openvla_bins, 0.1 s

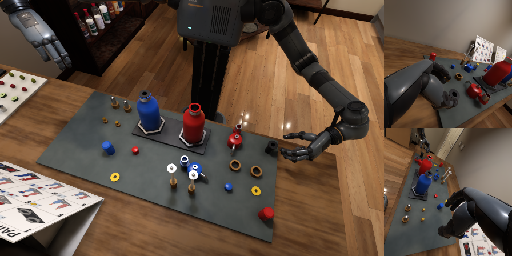R -414 -217 601, -4 55 83, 68 62 -38, 54, tips 17 11 124, 27 82 125, 6 82 125, -13 41 66. L 345 59 702, -80 -2 60, 40 -75 52, 49, tips 16 -14 124, 27 -79 125, 6 -79 125, -13 -40 67. Base. Camera 704, 4 -55 -83

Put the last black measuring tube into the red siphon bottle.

128 128 128 128 128 128 145 128 128 128 128 128 128 128 128 128 128 128 128 125 126 128 118 146 120 131 128 128 128 128 128 128 128 128 128 128 128 128 128 128 128
